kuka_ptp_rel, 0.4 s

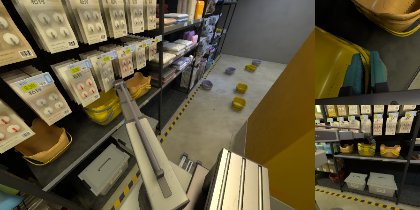R joints 33 123 128 -7 -45 24, 698 -434 1131, 55 -45 -71, -75 -64 -17, 12. Torso joints 790. Base. Head -57 41. Camera 1 99 1680, 41 -64 -65, -84 -54 0

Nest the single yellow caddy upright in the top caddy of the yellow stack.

PTP_REL {A1 -0.09, A2 0.2, A3 0.1, A4 -0.51, A5 0.10, A6 -0.07}
GRIP(41.2)
SET_torso({t1 -1.1})
